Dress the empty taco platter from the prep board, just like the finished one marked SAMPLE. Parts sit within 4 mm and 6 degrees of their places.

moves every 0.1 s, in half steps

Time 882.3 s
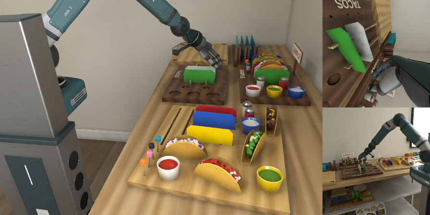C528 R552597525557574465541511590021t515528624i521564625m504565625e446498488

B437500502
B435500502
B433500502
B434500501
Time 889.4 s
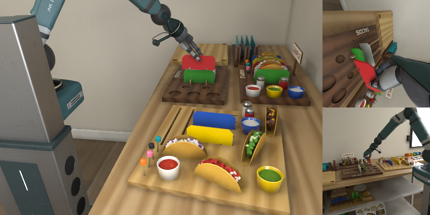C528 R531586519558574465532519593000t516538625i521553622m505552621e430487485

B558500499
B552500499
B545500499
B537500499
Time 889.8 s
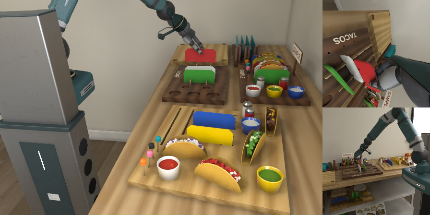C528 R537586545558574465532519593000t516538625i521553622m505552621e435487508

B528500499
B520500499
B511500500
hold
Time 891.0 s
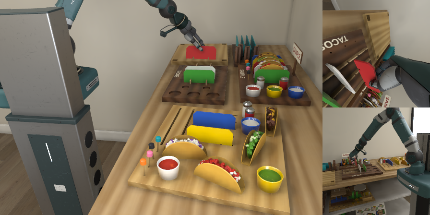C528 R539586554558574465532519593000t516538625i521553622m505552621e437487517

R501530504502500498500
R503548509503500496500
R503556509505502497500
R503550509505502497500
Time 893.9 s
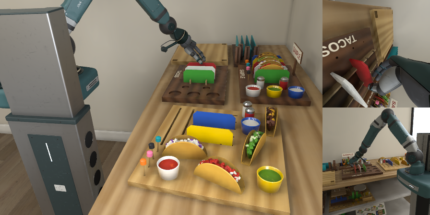C528 R539601556559574467533515593019t515529624i521563624m505562624e445492521

R536480490502506498500i500500501m500502501
R551482486502508498500i500501500
R555482487504508499500m500501500
R545484487502508498500
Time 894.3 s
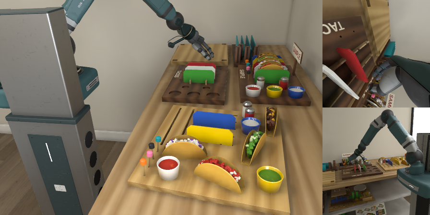C528 R549596554558574465539512591021t515528624i521564625m504564625e448494520

R530488491502504500500
R515492496
hold
hold
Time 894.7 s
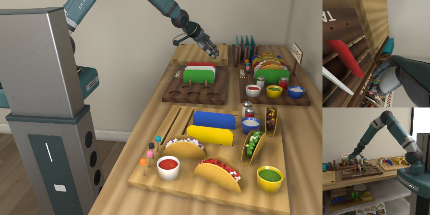C528 R553594553557574465541512591021t515528624i521565625m504564625e449495520

hold
B497500500
B491500500
B484500500
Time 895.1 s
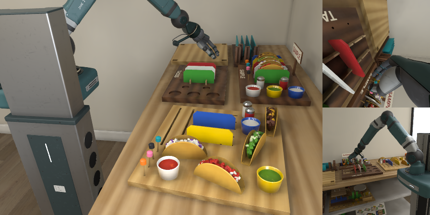C528 R553595551557574464541512591021t515528624i521565625m504564625e449495518

B476500500
B468500500
B461500499
B454500499
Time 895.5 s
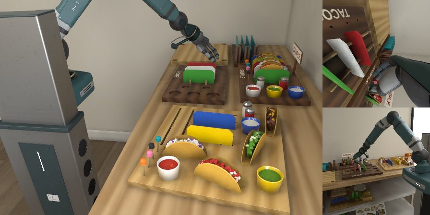C528 R550594538557574464541512590021t515528624i521565625m504564625e446495505

B448500499
B444500500
B440500499
B436500499
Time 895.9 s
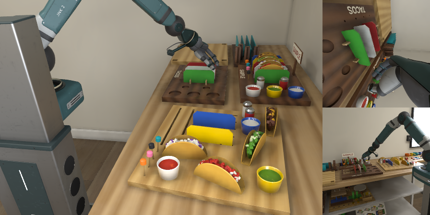C528 R546594513557574464541512590021t515528624i521565625m504564625e442495481

B433500499
B431500499
B430500499
R500500500500500500500 B430500499
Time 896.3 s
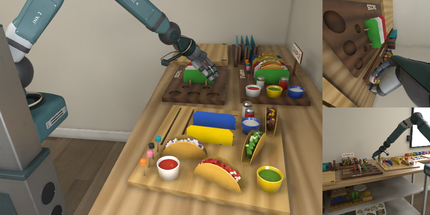C528 R540594483557574464541512590021t515528624i521565625m504564625e436495451

B432500499
B433500499
B436500500
B439500500
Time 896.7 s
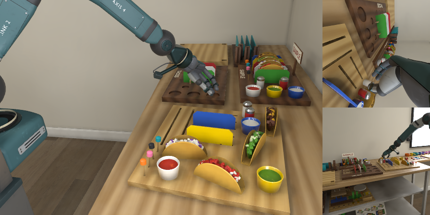C528 R534594453557574464542512590021t515528624i521565625m504564625e430495422

B443500499
B449500499
B455500499
B461500500
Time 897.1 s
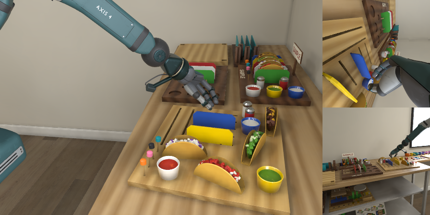C528 R529594430557574464542512590021t515528624i521565625m504564625e425495399

B468500500
B475500500
B483500499
B491500500
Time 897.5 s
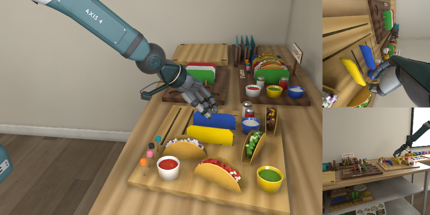C528 R527594420557574464542512590021t515528624i521565625m504564625e423495387

hold
hold
hold
hold
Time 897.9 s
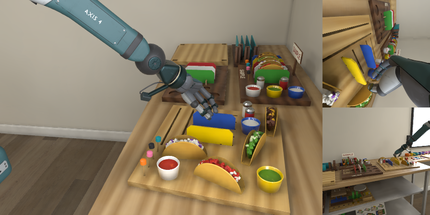C528 R527594418557574464542512590021t515528624i521565625m504564625e423495387

R500512500
R500526502
R499538504498498498500
R499546504
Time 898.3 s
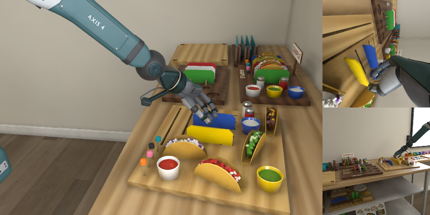C528 R527598419557574464542512590021t515528624i521565625m504564625e425497388

R500546502
R500540500
R500530500
R500520502
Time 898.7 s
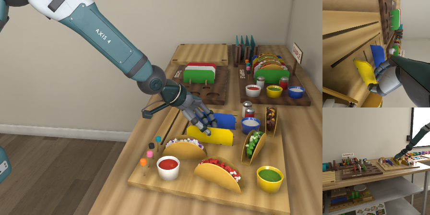C528 R527608419558573464541512590021t515528624i521565625m504564625e429502389

R500512502
hold
hold
hold
Rt500505501i500493499m500492497
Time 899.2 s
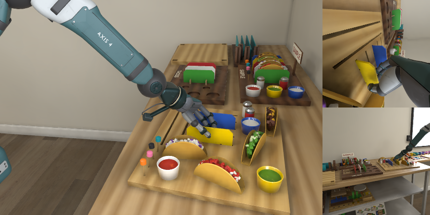C528 R527610419558573464541512590021t515528624i521565625m504564625e430502390

hold
Rt500506500i500493498m500493497
Rt501508499i500493497m500494497
Rt501509499i500493498m500494498
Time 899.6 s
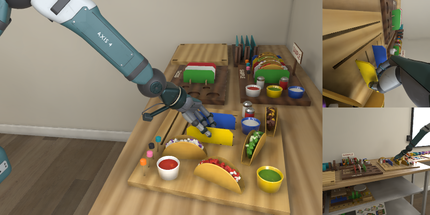C528 R527610419558573464541512590006t516535624i521556623m504555621e430502390

Rt501508499m500494498
Rt501509498i499495499m501495498
Rt501512497i499494498m501494498
Rt500514495i499493497m501494497
Rt500515495i499492497m500494497
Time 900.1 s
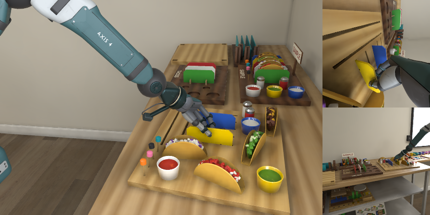C528 R527610419558573464541512590000t516537625i521552623m505552620e430502390

Rt500516494i499492496m500493495
hold
R500498500
R500492500
R500484500
R500474500
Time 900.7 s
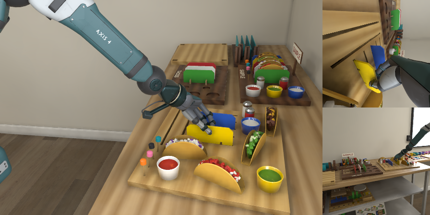C528 R527607419558573464541512590000t516537625i521552622m505552620e429501389

R496464499
R482456501498498502500
R465448502495494503500
R451438504493492505500
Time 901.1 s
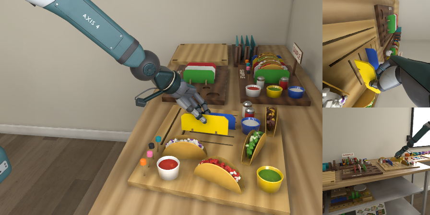C528 R522597420558573464538515591000t516537625i521552622m505552620e422495388

R444430505493492507500
R455442502495494505500
R471462501495496503500
R487482502
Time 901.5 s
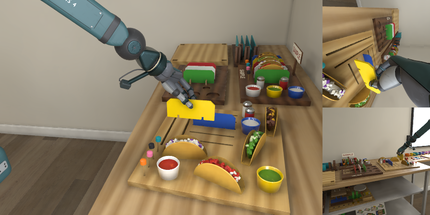C528 R513586420557574464533519592000t516538625i521552622m505552620e411487385

R496494501500500502500
R500500500
hold
hold
hold
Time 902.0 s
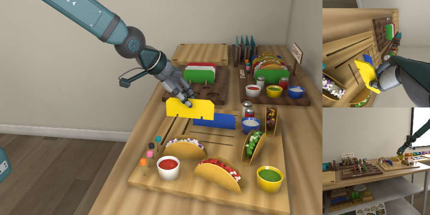C528 R513586420557574464533519592000t516537625i521552622m505552620e411487384

B502500500
B507500500
B514500500
B521500500
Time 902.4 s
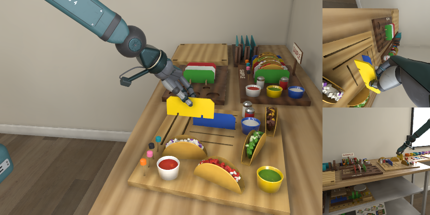C528 R514586423557574464533519592000t516537625i521552622m505552620e411487387

B528500500
B534500500
B541500501
B547500501
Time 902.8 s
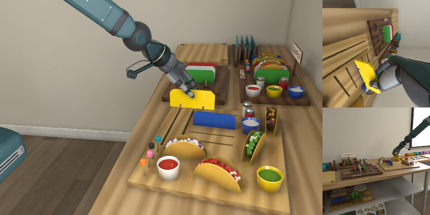C528 R516586435557574464533519592000t516537625i521552622m505552620e414487402

B552500501
B556500500
B561500500
B564500501
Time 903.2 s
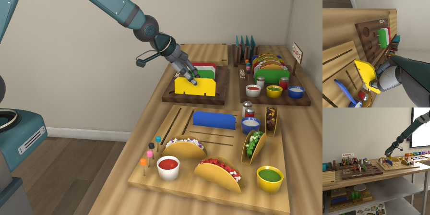C528 R521586462557574464533519592000t516537625i521552622m505552620e419487426

B567500501
B569500501
B570500500
B571500501
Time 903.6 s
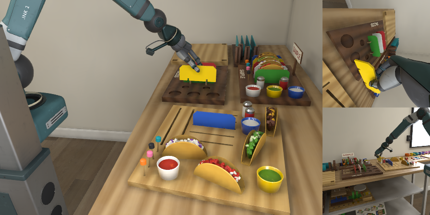C528 R527586492557574464533519593000t516538625i521552622m505552620e425487456

B570500501
B569500501
B568500500
B566500500
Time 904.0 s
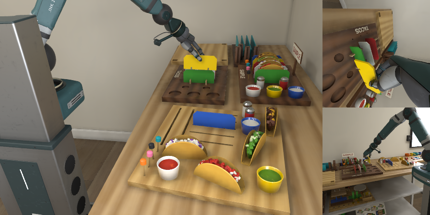C528 R533586519557574465533519593000t516538625i521552622m505552620e431487486

B562500500
B558500501
B553500501
B548500501
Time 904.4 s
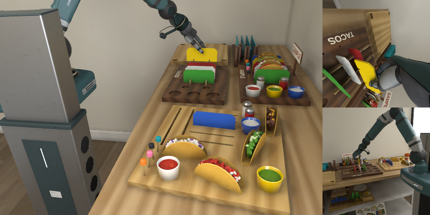C528 R539586549557574465533519593000t516538625i521552622m505552620e436487512

B543500500
B537500500
B531500500
B524500500
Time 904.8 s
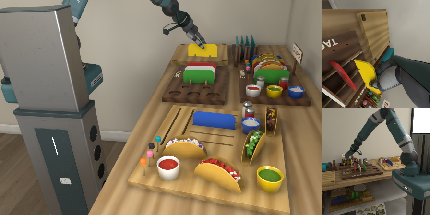C528 R542586565557574465532519593000t516538625i521552622m505552620e440487529

B516500500
B509500500
hold
hold
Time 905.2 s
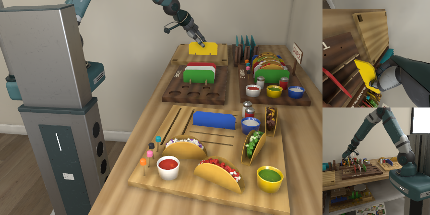C528 R543586570557574465532519593000t516538625i521552622m505552620e441487533

hold
hold
hold
R500514500
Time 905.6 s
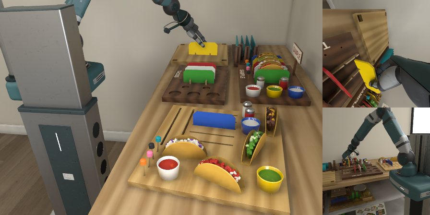C528 R543586570557574465532519593000t516538625i521552622m505552620e441487533

R498530498
R498548498498498500500
R498558498
R498550498498498498500
